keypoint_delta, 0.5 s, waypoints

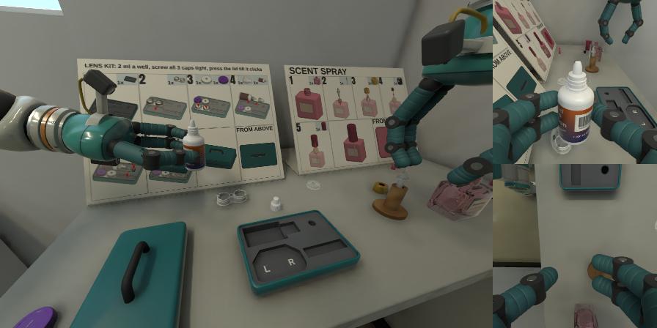R 228 86 181, 0 100 -1, -30 1 95, 32, tips 0 -25 145, 12 24 147, -12 24 147. L -88 94 244, 95 25 18, 18 2 -98, 26, tips 0 22 145, 12 -21 146, -12 -21 146. Base. Head -14 26. Camera 217, 0 44 90, 100 0 0

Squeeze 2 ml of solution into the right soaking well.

R500500500502500496499500504t500499500i500500500m500500500 L389455500498488540496489510t500488496i500509497m500511496 E500499
